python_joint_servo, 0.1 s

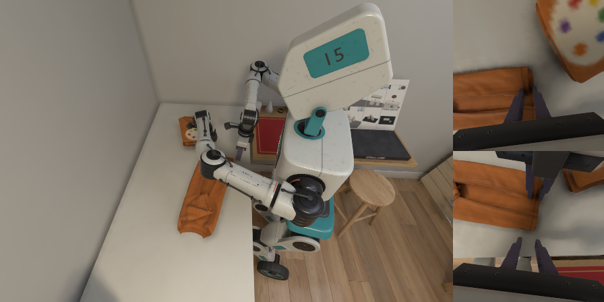R joints 98 35 -100 134 -95 82 95, 316 -103 847, 10 1 -99, 8 -100 0, 35. L joints 90 -10 -101 56 105 -84 -111, 455 -94 806, -15 -1 -99, 8 -100 0, 22. Torso joints 288. Base. Camera 197 559 1675, 17 -62 -77, -96 -29 1
right.servo_j([1.713, 0.610, -1.742, 2.338, -1.652, 1.431, 1.651])
right.gripper.move(0.035)
left.servo_j([1.570, -0.166, -1.770, 0.980, 1.830, -1.460, -1.943])
left.gripper.move(0.022)
torso.move(0.288)
base.move(0.000, 0.000, 0.000)

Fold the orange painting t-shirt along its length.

left.servo_j([1.566, -0.186, -1.767, 0.954, 1.829, -1.464, -1.948])
left.gripper.move(0.032)
